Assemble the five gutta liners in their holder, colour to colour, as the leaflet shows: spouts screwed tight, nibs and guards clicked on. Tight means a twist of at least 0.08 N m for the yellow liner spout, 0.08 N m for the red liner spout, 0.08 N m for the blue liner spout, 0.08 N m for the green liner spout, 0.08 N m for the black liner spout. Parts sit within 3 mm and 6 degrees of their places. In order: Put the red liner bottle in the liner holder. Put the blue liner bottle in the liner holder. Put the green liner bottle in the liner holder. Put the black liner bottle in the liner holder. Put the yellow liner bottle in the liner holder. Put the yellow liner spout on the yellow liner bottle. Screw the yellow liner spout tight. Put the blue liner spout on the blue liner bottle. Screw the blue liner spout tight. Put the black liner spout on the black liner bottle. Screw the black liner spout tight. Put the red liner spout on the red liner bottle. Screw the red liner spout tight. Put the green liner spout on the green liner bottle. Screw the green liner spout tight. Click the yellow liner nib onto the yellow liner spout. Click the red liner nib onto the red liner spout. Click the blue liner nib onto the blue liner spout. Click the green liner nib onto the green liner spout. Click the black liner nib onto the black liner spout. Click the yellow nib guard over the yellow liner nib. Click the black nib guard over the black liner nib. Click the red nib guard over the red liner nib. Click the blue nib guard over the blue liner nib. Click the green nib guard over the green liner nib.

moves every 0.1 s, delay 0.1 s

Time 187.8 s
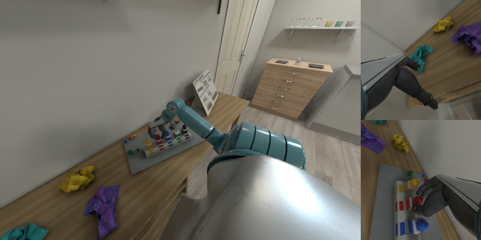C537 R471620369501600501400501507030t515524624i524570625m507569625e550596332 L415614227505600497587494450096t515512623i521394624m504394625e458616174 E440538

R499499501500443501500
R499499501500444500500
R500499501500447500500t500501500i500498500m500498500e460473521
R500499501500466500500t500507500i500492500m500493500e476479514
Rt500510500i500489500m500489500
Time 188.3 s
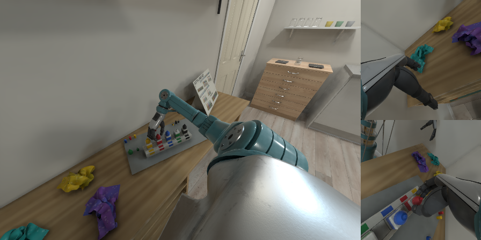C537 R471620369500600500441500419030t515524624i524569625m507569625e534583345 L415613227505600497587494450096t515512623i521394624m504394625e458616174 E440538

R501500500500499500500t500505500i500495500m500496500e503495503
R500500500500502500500t500503499i499500499e506495502
R500501500500505500500t501511497i498498498m499498498
R500501500500510500500t502517495i498494498m499494497
R500500500500526500500i499493498
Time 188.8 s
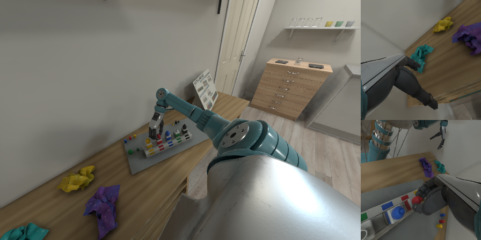C537 R471620369500600500448500415020t515529624i524564625m507564625e533579347 L415614227505600497587494450096t515512623i521394624m504394625e458616174 E440538

R500500499500542500500t502515495i499491498m500492497
R501500499500551500500m500491497
R501500499500554501500
R500500499500554501500e537509482
R500500499500554501500
